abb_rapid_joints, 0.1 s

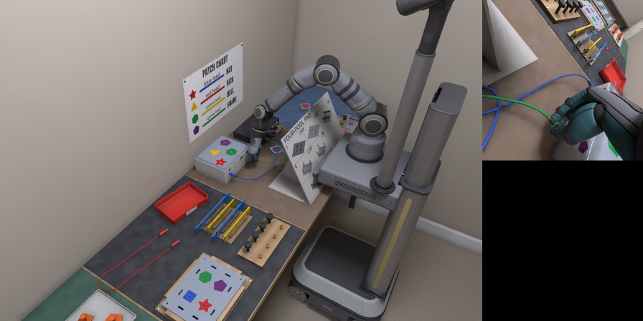R joints -18 41 -2 99 38 36 -105, 464 176 47, 7 -26 -96, 0 97 -26, 5, tips 13 29 104, 21 45 105, 6 47 105. Torso joints 577. Base. Camera -165 1268 1093, 42 -64 -64, -84 -54 -1
MoveAbsJ [-18.1,40.9,-1.6,99.4,37.7,35.8,-104.9], vmax, fine, tool0;
g_MoveTo 4.7;
Set_thumb [12.6,28.8,103.9];
Set_index [20.9,44.8,105.3];
Set_middle [5.6,47.4,105.3];
Set_torso [577.4];
Set_base [0.0,0.0,0.0];

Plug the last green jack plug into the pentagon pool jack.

MoveAbsJ [-17.8,41.4,-1.7,98.3,37.8,36.5,-104.6], vmax, fine, tool0;
g_MoveTo 0.0;
Set_thumb [15.1,50.6,94.9];
Set_index [16.9,34.0,100.0];
Set_middle [4.5,36.4,99.8];
